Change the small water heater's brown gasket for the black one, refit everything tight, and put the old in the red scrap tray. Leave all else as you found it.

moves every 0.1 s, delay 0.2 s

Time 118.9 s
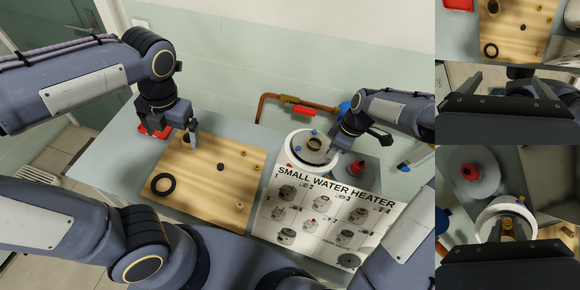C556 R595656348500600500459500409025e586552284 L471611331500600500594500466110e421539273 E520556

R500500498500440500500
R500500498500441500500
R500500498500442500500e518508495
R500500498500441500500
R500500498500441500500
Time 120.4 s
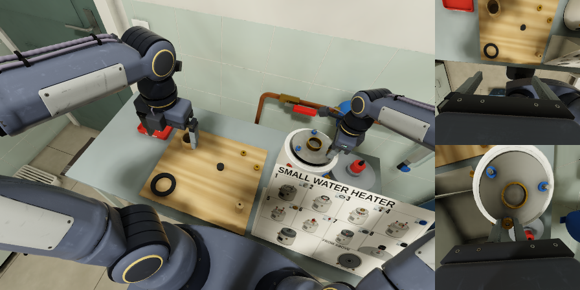C556 R595655348500600500525500597025e608564278 L471611331500600500594500466110e420539273 E520556

R501500498500442499500
R501500498500446499514
R501500498500465500511e508509499
hold
hold
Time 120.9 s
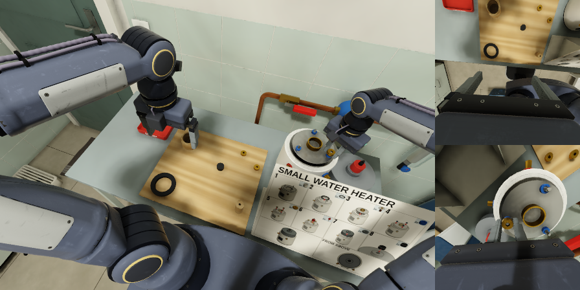C556 R595655348500600500434500575025e612567277 L471611331500600500594500466110e420539273 E520556

R499499500500504500500
R499499500500524500500
R499499500500545500500
R499499499500554500500
R500499499500556500500e491491502
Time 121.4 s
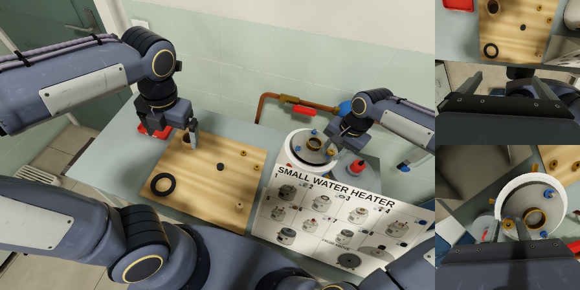C556 R595656348500600500438500579036e612568277 L471611331500600500594500466110e420539273 E520556

R500499499500557500500
R500499499500558500500
R499499499500557500500
R499499499500556500500
R499499499500558500500e490493504
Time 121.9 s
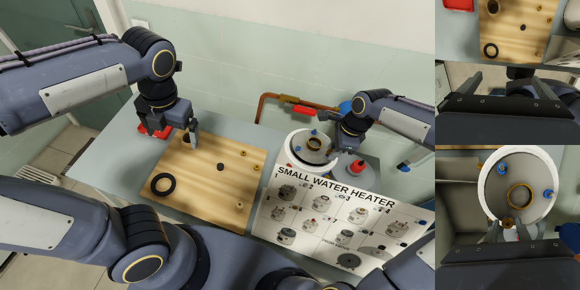C556 R595656348500600500538500592036e606562278 L471611331500600500594500466110e420539273 E520556

R500499499500557500500
R500500499500557500500
R500499499500556500500
R500499499500556500500
R500499499500558500500
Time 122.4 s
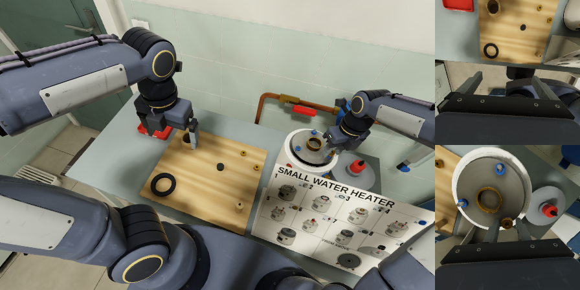C556 R595656348500600500599500511036e600558280 L471612331500600500594500466110e420539273 E520556

R499499499500556500500
R500499499500557500500e489496504
R500499499500556500500
R500499499500556500500
R499499499500556500500
